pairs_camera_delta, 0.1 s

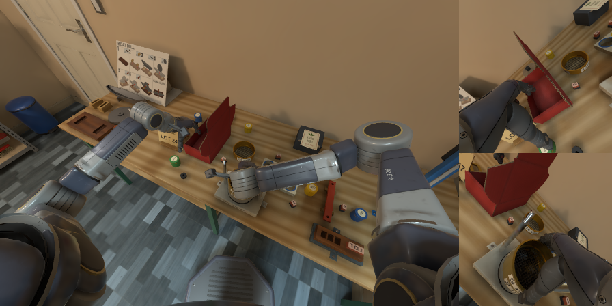R 49 108 663, 0 61 79, 21 -78 59, 96, tips 15 -13 121, 21 109 121, 4 106 126, -13 104 121, -28 101 104. L -165 -53 716, 0 60 80, -49 69 -53, 96, tips 15 12 123, 23 -106 124, 6 -107 125, -10 -40 70, -22 -39 62. Base. Camera 712, 0 -60 -80

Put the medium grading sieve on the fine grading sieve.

R: position x=+0 y=+0 z=+0 rotation rx=-0.2 ry=+0.0 rz=+0.0 grip=-4 thumb thumb_x=+0 thumb_y=+2 thumb_z=+1 index index_x=+0 index_y=+0 index_z=+0 middle middle_x=+0 middle_y=-2 middle_z=+0 ring ring_x=+0 ring_y=+0 ring_z=+0 little little_x=+0 little_y=+1 little_z=+0 | L: position x=+0 y=+0 z=+0 rotation rx=+0.0 ry=-0.1 rz=+0.0 thumb thumb_x=+0 thumb_y=+1 thumb_z=+0 index index_x=+0 index_y=+1 index_z=+0 middle middle_x=+0 middle_y=+0 middle_z=+0 ring ring_x=+0 ring_y=-1 ring_z=-4 little little_x=+1 little_y=+0 little_z=-1 | base forward=+0 left=+0 turn_left=+0.0
